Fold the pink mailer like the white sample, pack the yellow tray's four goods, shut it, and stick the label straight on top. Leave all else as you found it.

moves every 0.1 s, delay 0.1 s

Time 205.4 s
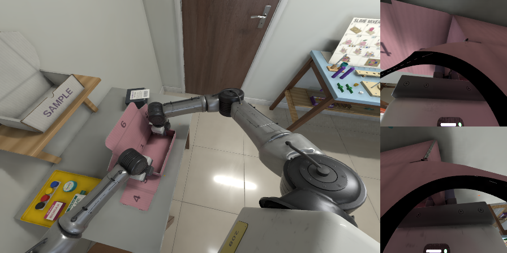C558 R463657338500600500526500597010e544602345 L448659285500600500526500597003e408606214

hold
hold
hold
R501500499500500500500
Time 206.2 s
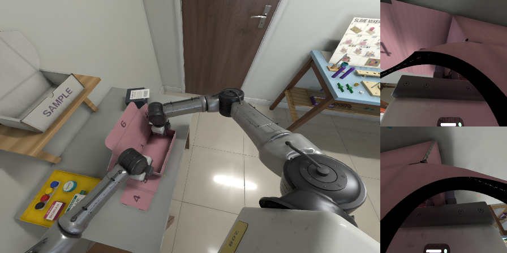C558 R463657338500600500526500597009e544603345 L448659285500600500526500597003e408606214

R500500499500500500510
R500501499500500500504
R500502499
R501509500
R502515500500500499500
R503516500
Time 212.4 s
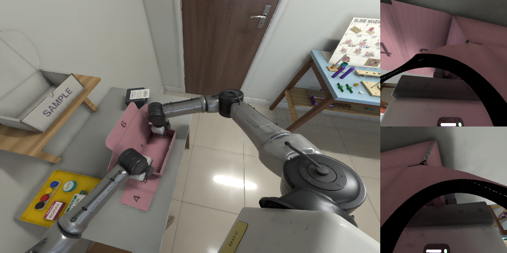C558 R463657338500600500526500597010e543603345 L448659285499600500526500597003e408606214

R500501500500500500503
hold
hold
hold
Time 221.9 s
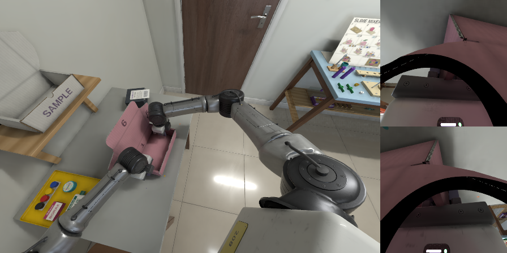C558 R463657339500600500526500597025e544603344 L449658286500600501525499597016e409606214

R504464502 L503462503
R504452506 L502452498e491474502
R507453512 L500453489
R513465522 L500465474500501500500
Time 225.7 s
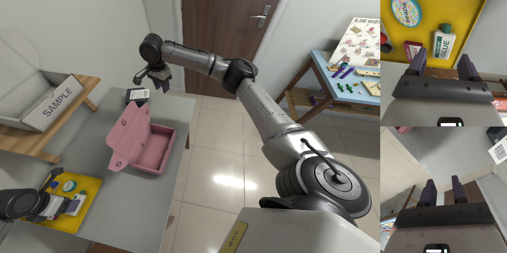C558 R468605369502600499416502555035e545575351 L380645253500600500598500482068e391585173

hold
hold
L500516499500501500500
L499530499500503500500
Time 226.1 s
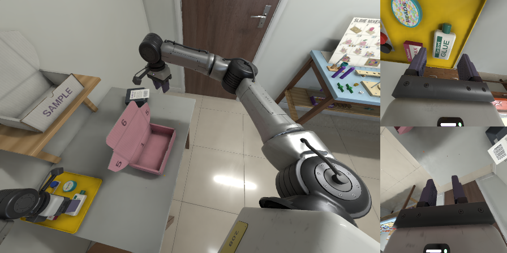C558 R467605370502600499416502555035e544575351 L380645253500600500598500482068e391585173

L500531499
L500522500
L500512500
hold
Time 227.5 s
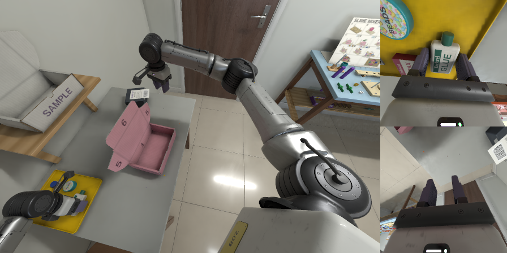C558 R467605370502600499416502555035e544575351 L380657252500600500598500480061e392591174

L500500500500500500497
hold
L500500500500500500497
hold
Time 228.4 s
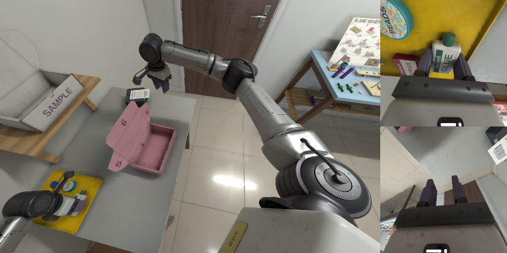C558 R467605370502600499416502555035e544575351 L380657252500600500598500480048e392591174

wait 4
L499500499
hold
hold
hold
L504479501500498500500
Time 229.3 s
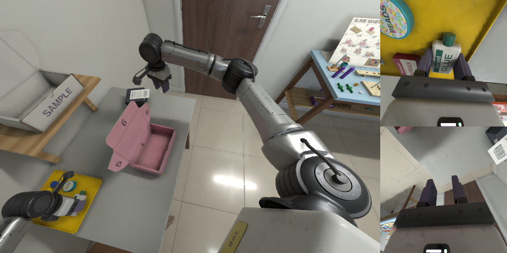C558 R467605370502600499416502555035e544575351 L380657252500600500598500480048e392591174

L510461501500496500500
L521464501500490501500
L533479501500485500500e498491497
L541489502500483500500
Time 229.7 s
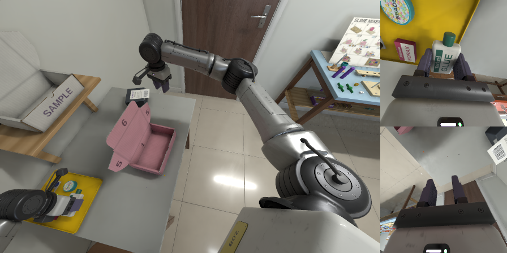C558 R467605370502600499416502555035e544575351 L387645252499600500600501491048e391587172

L542493503500482500500
L541494503500482500500
L540495503500482499500
L540495503500482499500
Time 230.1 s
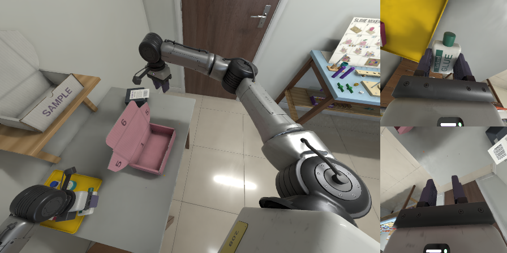C558 R467605370502600499416502555035e544575351 L405641253499600500599501517048e391586173

L541495502500482500500
L541494503500482500500
L540494502500482499500e502503516
L540495503500482499500
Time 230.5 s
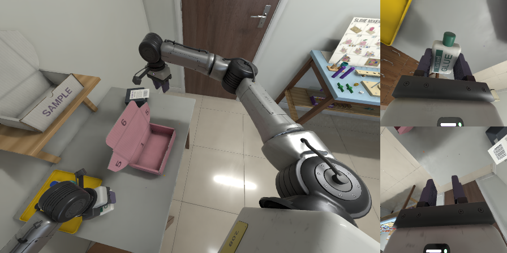C558 R467605370502600499416502555035e544575351 L422639254499600500590501543048e392589178

L539495503500482500500
L538495507500482500500
L534496513500482500500
L527497525500482500500
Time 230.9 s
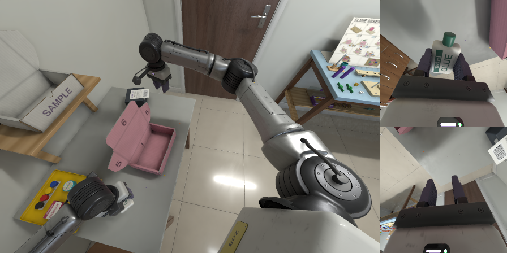C558 R467605370502600499416502555035e544575351 L439637257499600500575501566048e393591187

L521498535500482499500
L516499543501483499500
L512500548501483500500e517501542
L510500550500483500500e520498544
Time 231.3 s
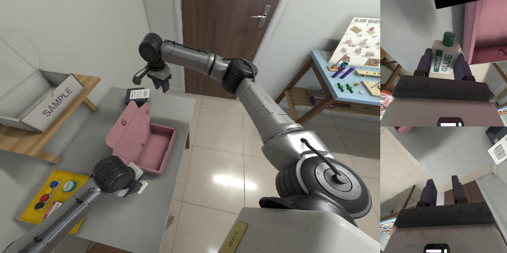C558 R467605370502600499416502555035e544575351 L448636273500600500555500583048e399594204

L510500551500483500500
L510500551501483500500
L509500548501484500500
L505500529500490500500
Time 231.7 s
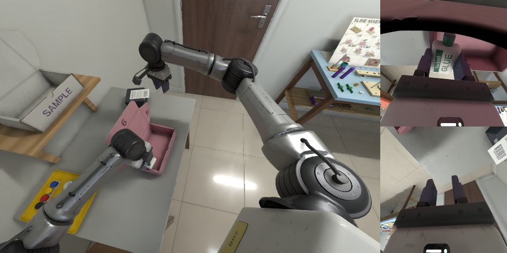C558 R467605370502600499416502555035e544575351 L453636294500600500532500595048e409594223

L501499510
hold
L498500499501500501500
hold
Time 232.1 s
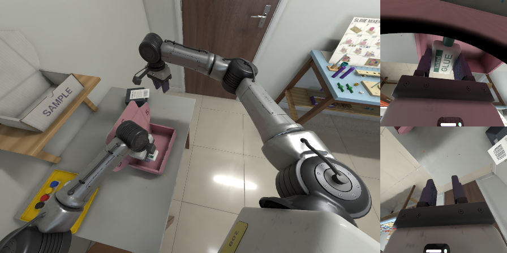C558 R467605370502600499416502555035e544575351 L453636299500600500526500596048e413594229

hold
L500519501500500499500
L500537501
L501543500
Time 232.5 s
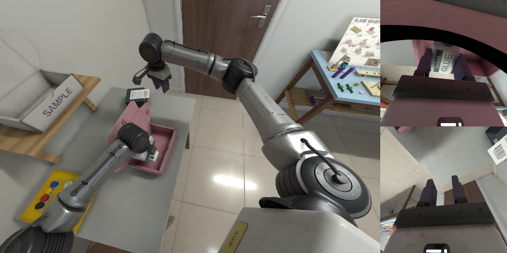C558 R467605370502600499416502555035e544575351 L453642300500600500526500597048e414596228

L501537500500500500500e506516498
L500527500e504510499
L500516500500499500511
L500507500
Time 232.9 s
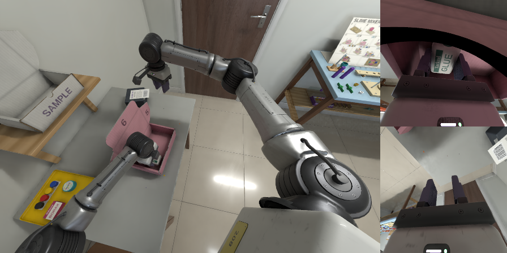C558 R467605370502600499416502555035e544575351 L453656300500600500526500597048e416603227

L500502500
hold
hold
hold
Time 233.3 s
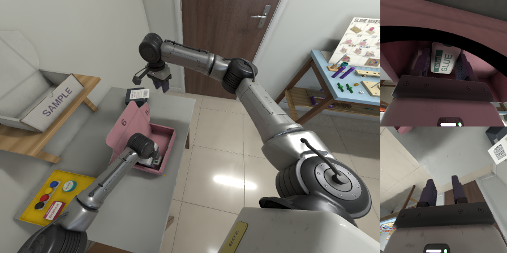C558 R467605370502600499416502555035e544575351 L454657300500600500525500597059e417604227

hold
hold
L500478500
L500456499
L498448495
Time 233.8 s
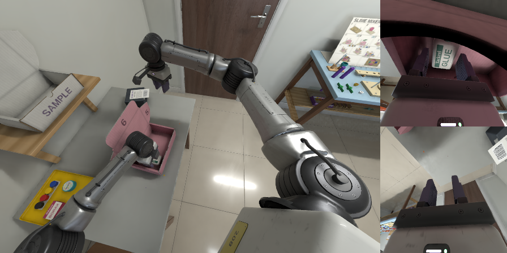C558 R467605370502600499416502555035e544575351 L454651300500600500525500597059e416603227

L496454488500501500497e486477494
L493472472500504500500e480484481
L490490457499508500500
L490500451499512500500
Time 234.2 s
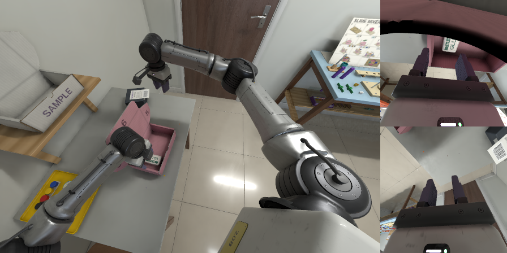C558 R467605370502600499416502555035e544575351 L451635291500600501529499596056e409594223

L491502454500516499497
L492502458500518499500
L492502459499519500497
L491503459499519500500
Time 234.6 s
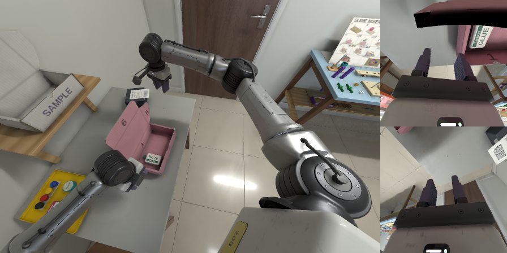C558 R467605370502600499416502555035e544575351 L447635272501600501551499586050e400594207

L488503462499518500497
L477503472500517500500
L465504483500517500500
L455505493500516500500e493489473
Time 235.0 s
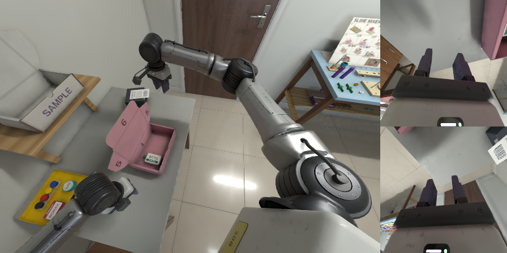C558 R467605370502600499416502555035e544575351 L439636258500600501572499569047e395593191

L450505500500515500500
L448504503500515500500
L448505503500515500500
L448505503500514500500
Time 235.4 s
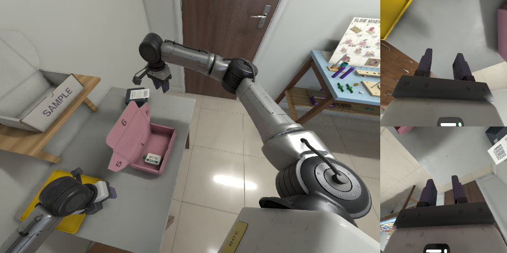C558 R467605370502600499416502555035e544575351 L418638257501600500586499550047e392589180

L448505503500514500500
L448504503500515501500
L448504504500515501500
L448505504500515501500e499493506
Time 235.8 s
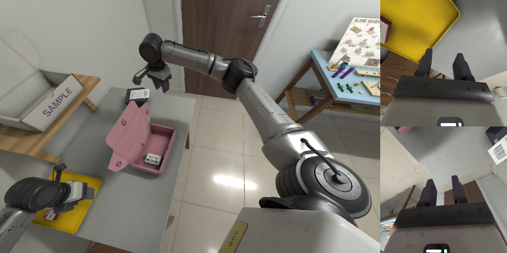C558 R467605370502600499416502555035e544575351 L395640258501600500595499531047e391587177

L448505504501515500500
L449504503501515500500
L449505503500514501500
L449505504500514501500
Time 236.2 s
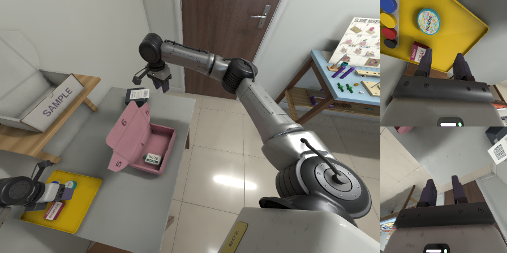C558 R467605370502600499416502555035e544575351 L372643260501600500600499509047e391586180

L448505504500515501500
L450504504500515501500
L453504504500513501500
L470503503500509501500
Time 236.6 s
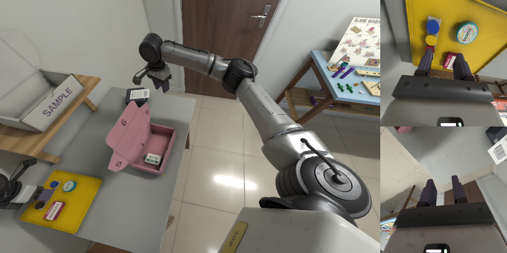C558 R467605370502600500416502555035e544575351 L350645261501600500599499487047e393586191

L489501502
hold
hold
hold
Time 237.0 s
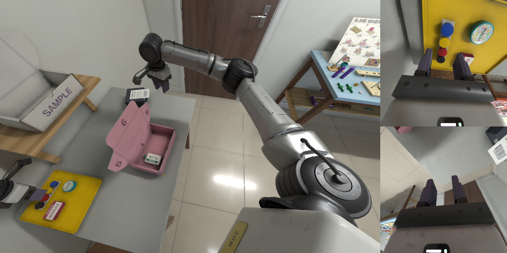C558 R467605370502600499416502555035e544575351 L344645261500600500598500482047e395586199

L501515501500501500500
L502529501
L502531501501501500500
L501522501
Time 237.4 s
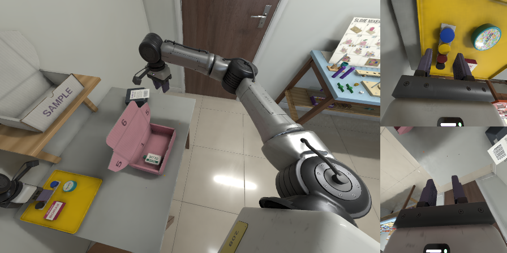C558 R467605370502600499416502555035e544575351 L345653262501600500598499481047e396589200

L499511500
hold
L500500500
L500500500500500500497
L500500500500500500496
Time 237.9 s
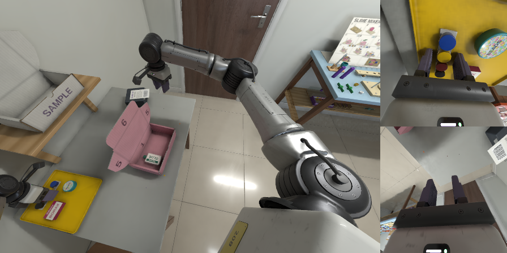C558 R467605370502600499416502555035e544575351 L345657262500600501598500480047e398593202

hold
hold
hold
L500500500500500500497
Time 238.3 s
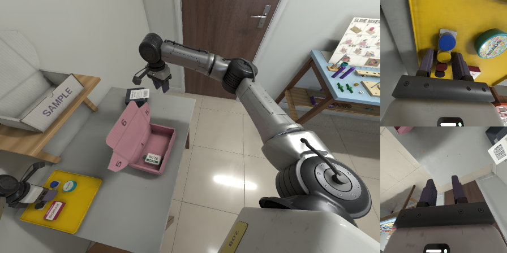C558 R467605370502600499416502555035e544575351 L345657262500600501598500480043e398593202

hold
L500500500500500500497
hold
L500500500500500500497
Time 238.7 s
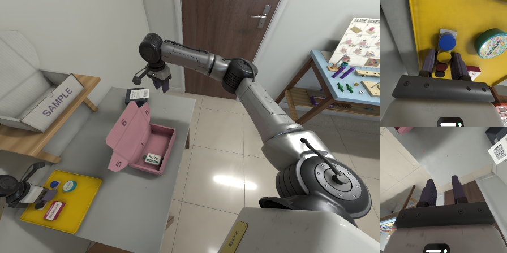C558 R467605370502600499416502555035e544575351 L345657262500600501598500480037e398593202

hold
L500500500500500500497
hold
L500500500500500500497
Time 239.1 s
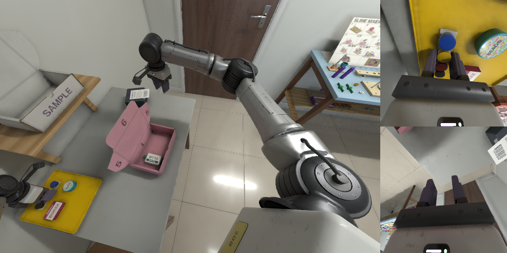C558 R467605370502600499416502555035e544575351 L345657262500600501598500480031e398593202

hold
L500500500500500500497
hold
L500500500500500500497
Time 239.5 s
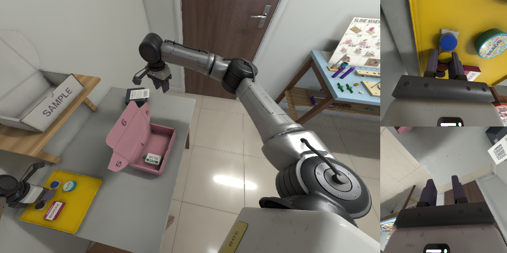C558 R467605370502600499416502555035e544575351 L345657262500600501598500480025e398593202

hold
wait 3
L504479500500499500500e493487487
L511461500500497500500e487477476
L525464498499492500500
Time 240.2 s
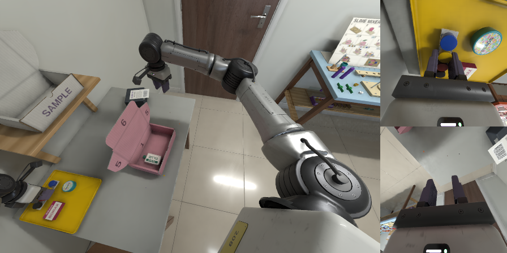C558 R467605370502600499416502555035e544575351 L346651262500600501598500482025e396591200

L542480497499488500500
L552490496500486500500
L554495496500485499500
L553496497500485499500
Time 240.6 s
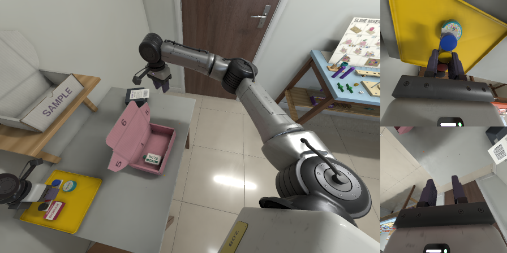C558 R467605370502600499416502555035e544575351 L364643261499600500600501499025e392585186

L552495498500485499500
L552495497500485499500
L553496497500485499500e499499492
L554496497500485499500
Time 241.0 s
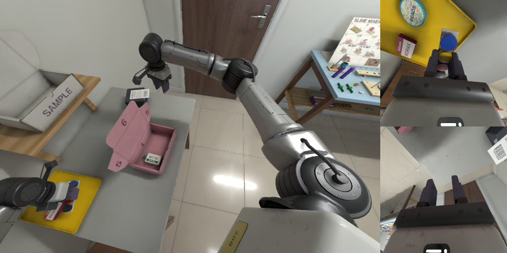C558 R467605370502600499416502555035e544575351 L387641259500600500598500521025e391586178

L553495497500485499500
L553495497500485499500
L553496498499485500500
L553496498499485500500
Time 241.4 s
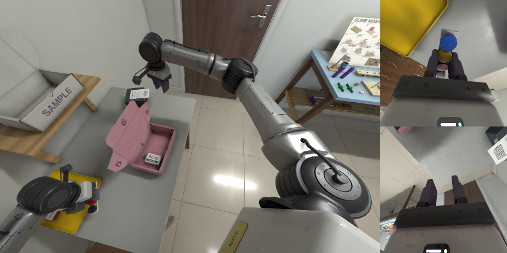C558 R467605370502600499416502555035e544575351 L409638258500600501590500543025e391587178

L553495498500485499500
L552495498500485499500
L551496500500485499500e505506523
L546497512500485500500
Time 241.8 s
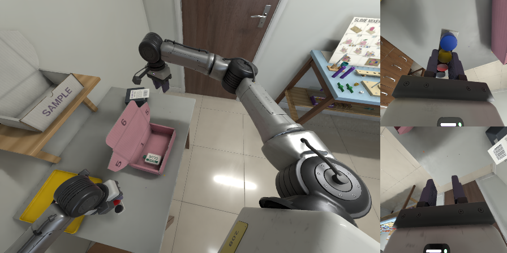C558 R467605370502600499416502555035e544575351 L432636257500600500578500562025e393590184

L539497527500485500500
L527498540500486499500
L516499548500488499500
L510500551500490500500
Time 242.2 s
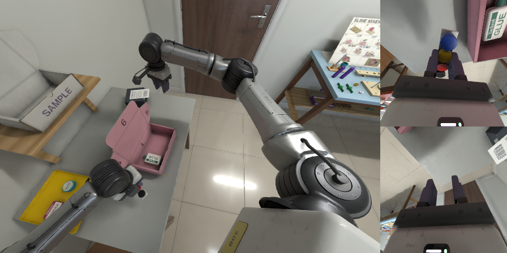C558 R467605370502600499416502555035e544575351 L447636270500600500563500577025e398593202

L509500552500490500500
L510500552501490500500
L510500552501490500500e525495540
L509499551501490500500
